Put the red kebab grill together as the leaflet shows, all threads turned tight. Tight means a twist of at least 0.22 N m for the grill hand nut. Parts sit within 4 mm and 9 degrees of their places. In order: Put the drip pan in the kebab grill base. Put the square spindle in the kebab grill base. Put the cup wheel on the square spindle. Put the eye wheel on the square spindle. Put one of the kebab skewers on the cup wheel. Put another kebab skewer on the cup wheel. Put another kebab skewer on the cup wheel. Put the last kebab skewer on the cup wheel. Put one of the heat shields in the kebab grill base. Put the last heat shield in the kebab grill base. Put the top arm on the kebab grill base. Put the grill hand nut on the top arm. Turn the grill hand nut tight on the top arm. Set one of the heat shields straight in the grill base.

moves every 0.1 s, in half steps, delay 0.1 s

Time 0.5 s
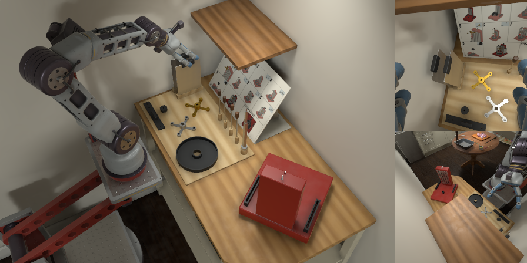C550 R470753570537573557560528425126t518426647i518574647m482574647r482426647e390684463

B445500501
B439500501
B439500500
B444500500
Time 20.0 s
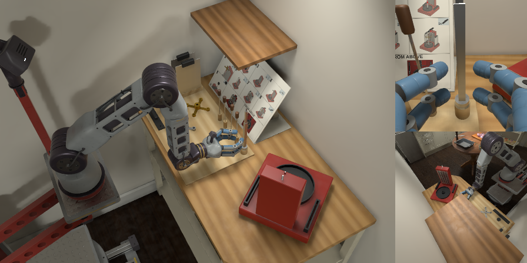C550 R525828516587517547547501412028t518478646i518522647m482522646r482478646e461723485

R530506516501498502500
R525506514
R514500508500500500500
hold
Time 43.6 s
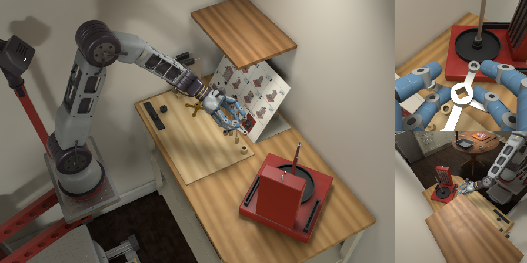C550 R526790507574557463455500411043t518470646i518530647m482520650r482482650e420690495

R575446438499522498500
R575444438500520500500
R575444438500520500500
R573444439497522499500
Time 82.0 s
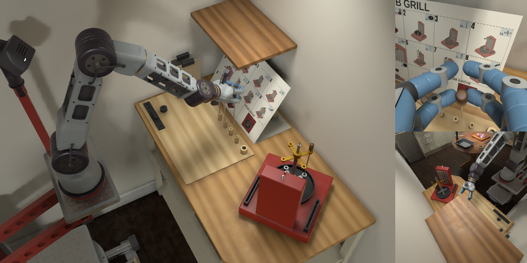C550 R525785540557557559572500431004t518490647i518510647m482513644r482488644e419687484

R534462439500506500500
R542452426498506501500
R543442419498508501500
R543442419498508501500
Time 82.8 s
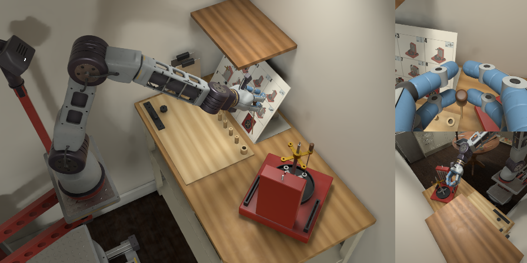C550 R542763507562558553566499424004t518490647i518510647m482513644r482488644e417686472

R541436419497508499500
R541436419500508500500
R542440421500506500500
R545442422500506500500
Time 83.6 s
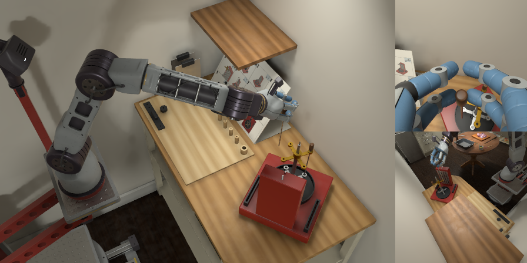C550 R563739473567558546557498418004t518490647i518510647m482513644r482488644e428692462

R567490446500508500500
R564506460
R563520469499504498500
R560526472499506498500
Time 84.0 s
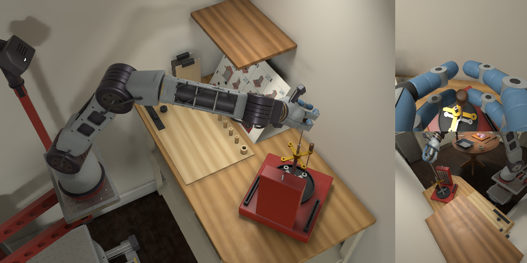C550 R576739464569559543554498416004t518490647i518510647m482513644r482488644e440701457

R543528483
R522526491
R507514497
hold
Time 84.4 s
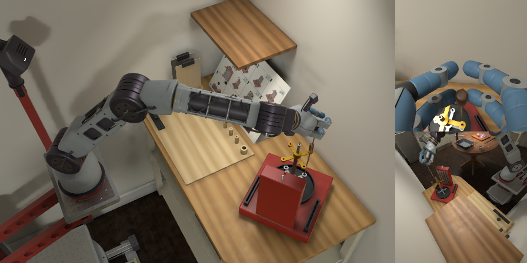C550 R582745461570558541552498415004t518490647i518510647m482513644r482488644e446706456

hold
R489502494
R480504488502500499500
R482504486
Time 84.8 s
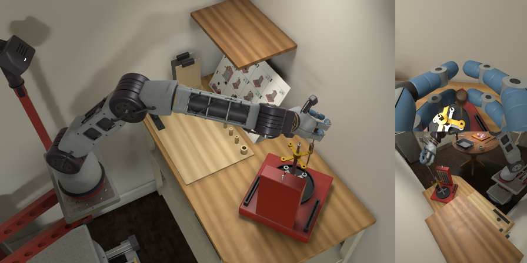C550 R580745460570558542552498415004t518490647i518510647m482513644r482488644e444704456

R490508491
R494508496501500502500
R497510499
R500512500
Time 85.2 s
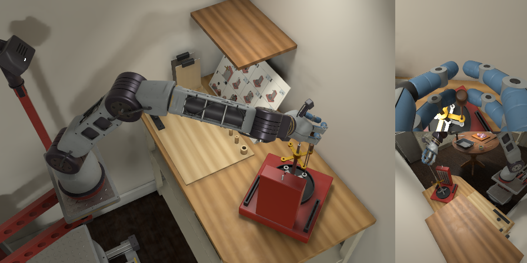C550 R579747459570558542552499415004t518490647i518510647m482513644r482488644e443704455

R500510500
R500506500
R500502500
hold
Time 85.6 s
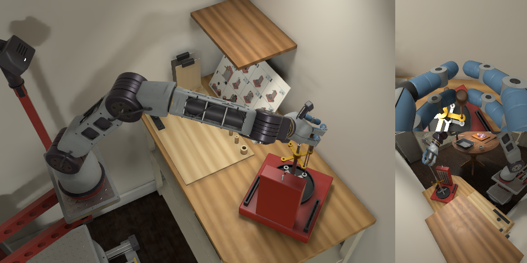C550 R579748459570558542552499415004t518490647i518510647m482513644r482488644e443704455

hold
R500518500
R500540500
R500566500
R499580503
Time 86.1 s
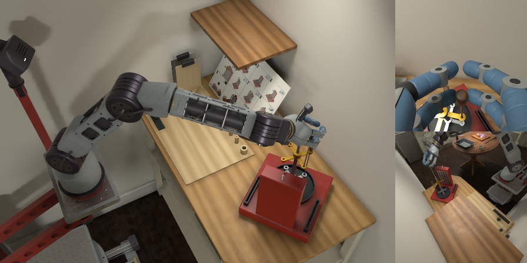C550 R579753459570558542552499415004t518490647i518510647m482513644r482488644e444704455

R501592502
R500592500
R500582500
R500568500
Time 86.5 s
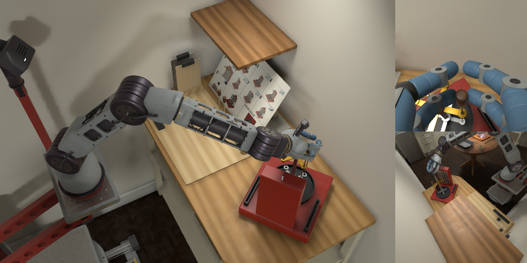C550 R579770459570558542552499415004t518490647i518510647m482513644r482488644e446707454

R500552500
R500538500
R500530500
R500526500
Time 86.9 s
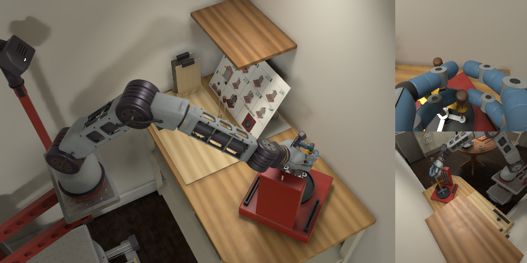C550 R579782459570558542552499415004t518490647i518510647m482513644r482488644e450710453

R498516501
hold
R500500500
hold
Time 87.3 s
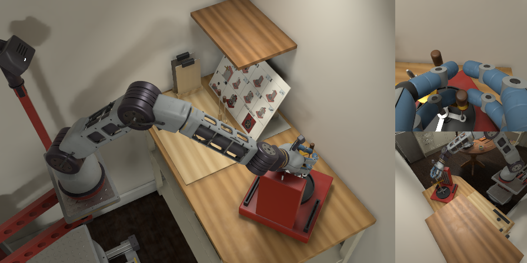C550 R579785459570558542552499415004t518490647i518510647m482513644r482488644e450711453

Rm500504499r500496499
Rm500508499r500492499
Rm500508498r500492498
Rm500510499r500490499
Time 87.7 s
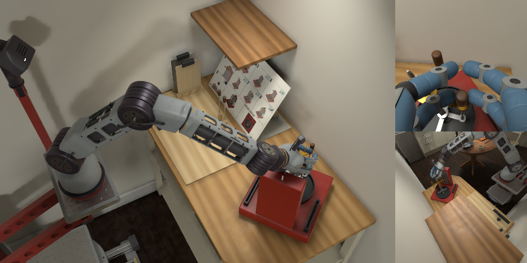C550 R579785459570558542552499415004t518490647i518510647m482517643r482483643e450711453

Rm500504502r500496502
Rm500499503r500501503
hold
Rm500497502r500503502
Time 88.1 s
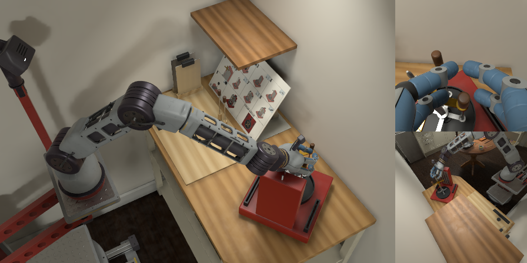C550 R579785459570558542552499415004t518490647i518510647m482522645r482478645e450711453

hold
hold
hold
R500482500t500495500i500505500m500495500r500505500
R497464503t500492500i500508500m500498500r500502500
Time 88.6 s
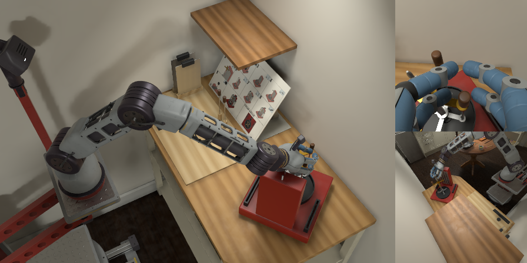C550 R579785459570558542552499415004t518490647i518510647m482520647r482480647e450710453

R490456508t500489500i500511500m500503500r500497500
R481466518500498500500t500491500i500510500m500506500r500494500
R464476534500494500500
R446486549500490500500
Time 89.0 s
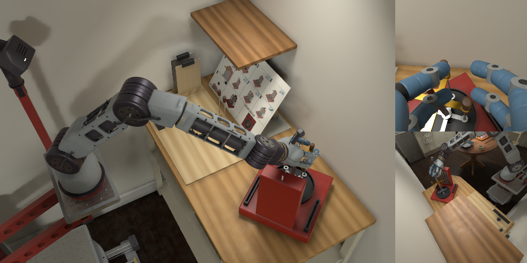C550 R576777462569558543553499415027t518478647i518521647m482522647r482479647e445705456

R428492563502490499500
R419498573502488499500
R416500576500488500500
R418502575501486502500
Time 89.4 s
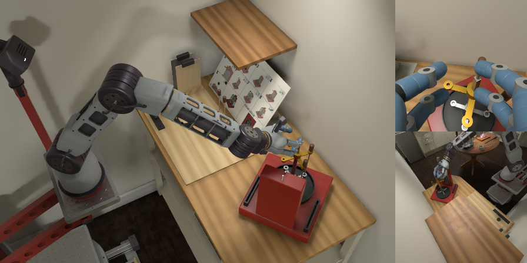C550 R561776475566557548559499420031t518477647i518523647m482523647r482477647e434696461

R417504578501486502500
R419508579501486502500
R423508582500486500500
R425512583500486500500
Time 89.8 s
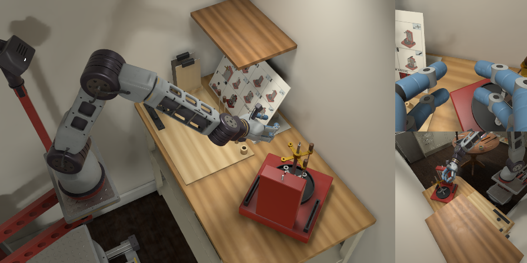C550 R545776490562558553566499425031t518477647i518524647m482523647r482477647e426690466

R429516586501486502500
R434520588501486502500
R439524591500488500500
R442530594500488500500
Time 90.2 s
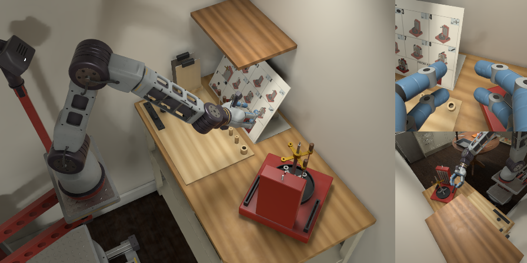C550 R528780510556558560573499432031t518477647i518524647m482523647r482477647e417686473

R447532594501486502500
R451534594501486502500
R454536596502486499500
R456538595502488499500
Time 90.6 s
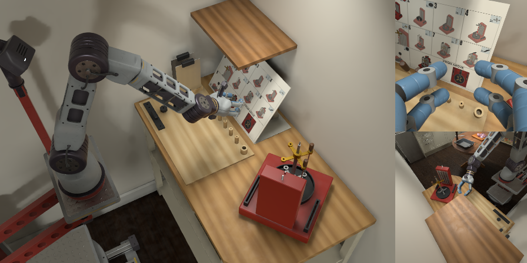C550 R518786527551558564578500438031t518477647i518524647m482523647r482477647e416686477

R465542591500490500500
R477544584500490500500
R494542562
R505534539
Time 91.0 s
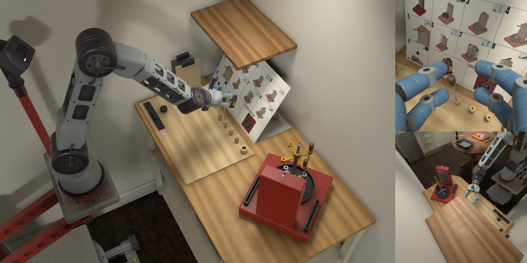C550 R510796548545557568583499445031t518477647i518524647m482523647r482477647e422689487

R505518519
R503506507
hold
hold
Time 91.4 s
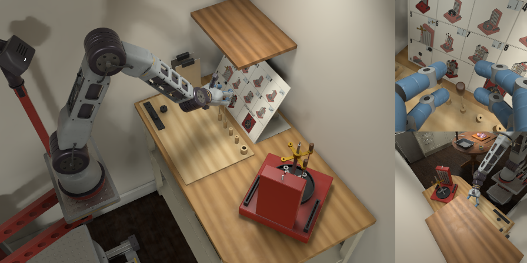C550 R511799552545557568584499445031t518477647i518524647m482523647r482477647e424691489

R506514509
R509528518
R511536523
R511528522
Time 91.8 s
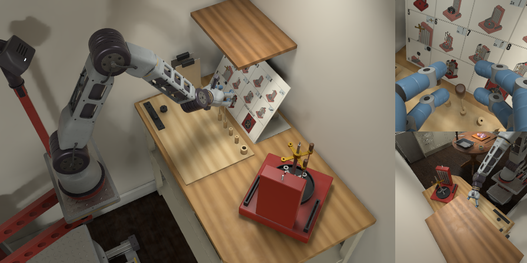C550 R513803555545557568584500445031t518477647i518524647m482523647r482477647e428694491

R508518514
hold
hold
Rt500510500i500491500m500491500r500509500
Rt500514499i500490500m500484495r500516495
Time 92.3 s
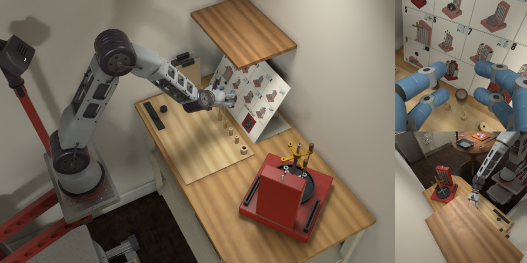C550 R514806557545557568584499445030t518477647i518523647m482523647r482477647e430695493

Ri500490500m500483495r500516495
Ri500492500m500484494r500516494
Rt500501500m500484493r500516493
Rm500484492r500516492
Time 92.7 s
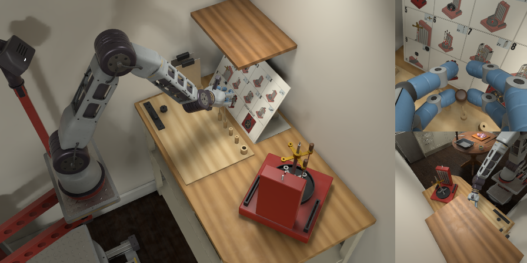C550 R514806557545557568584499445005t518490646i518512647m482513645r482487645e430695493

Rr500516492
hold
hold
R500476500
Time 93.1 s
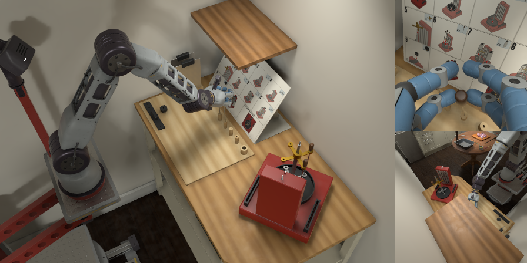C550 R514806557545557568584499445004t518490646i518510647m482512644r482487644e430695493

R500450500
R500424500
R499416498
R495426493498502501500
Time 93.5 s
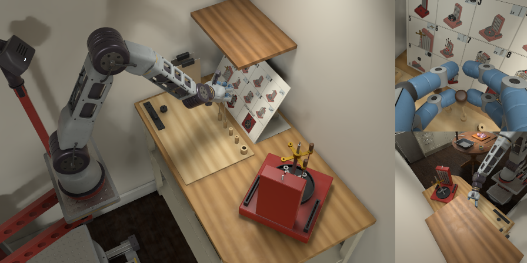C550 R514797557545557568584500445004t518490646i518510647m482512644r482487644e425691491

R495450487498506501500
R494474479497512499500
R492486469496518500500
R495486450493526498500
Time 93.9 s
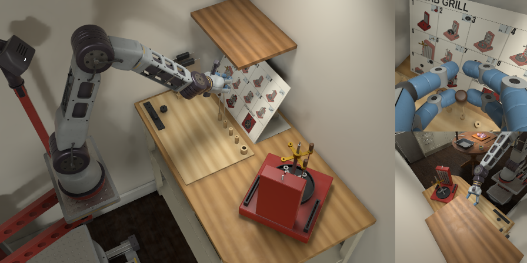C550 R513785553550558564580498440004t518490646i518510647m482512644r482487644e414686487

R502476433490532497500
R514466421490538497500
R528458418491540499500
R538452416493538498500
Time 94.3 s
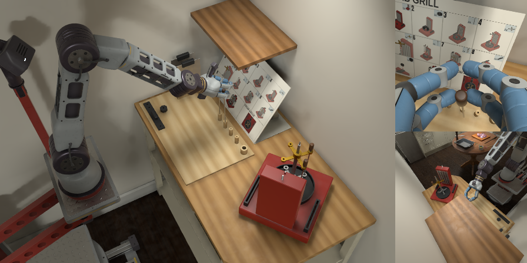C550 R514780541562560550566494425004t518490646i518510647m482512644r482487644e406683483

R547446417496536495500
R554442419498536494500
R560440423498536494500
R563436426500536494500
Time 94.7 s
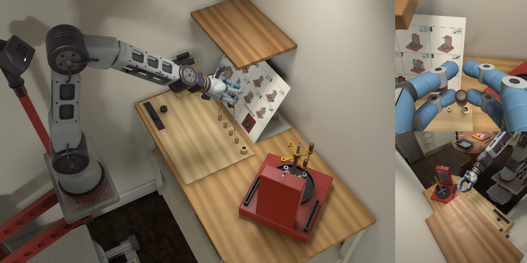C550 R525768521575560528541490410004t518490646i518510647m482512644r482487644e401681480

R564438428500534494500
R566438427502534493500
R568438428502536493500
R574442430502536495500
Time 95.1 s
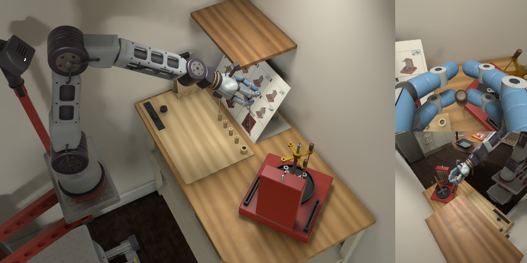C550 R537758507582557511521489403004t518490646i518510647m482512644r482487644e403681479

R579446433502536495500
R584452435505536496500
R588456440508536499500
R591466443510534503500
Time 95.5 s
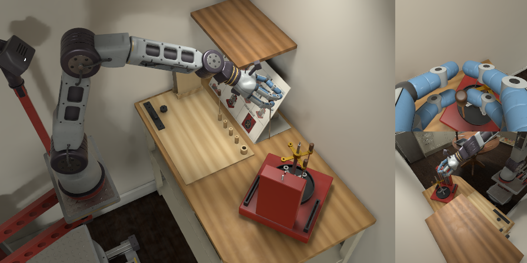C550 R553747493584554491495492400004t518490646i518510647m482512644r482487644e412684480

R591474452510530505500
R574486464510524505500
R555498476510516503500
R532508489506508500500
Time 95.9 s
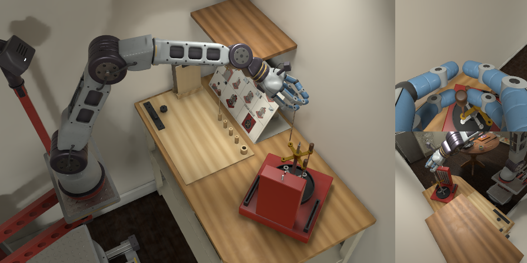C550 R572741482578559478473500404004t518490646i518510647m482512644r482487644e431694481

R517516495502504499500
R506512498500502500500
hold
hold
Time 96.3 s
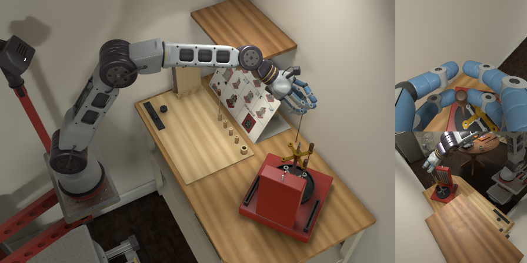C550 R576744480577560476470501405004t518490646i518510647m482512644r482487644e434696481

R500500500
R498500501
R487504501
R475506503501500497500
R475508503
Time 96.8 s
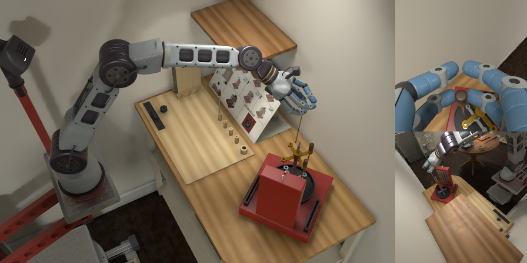C550 R574744480577559476470501405004t518490646i518510647m482512644r482487644e432694481

R482508503499500498500
R492510501
R496512501
R500514500
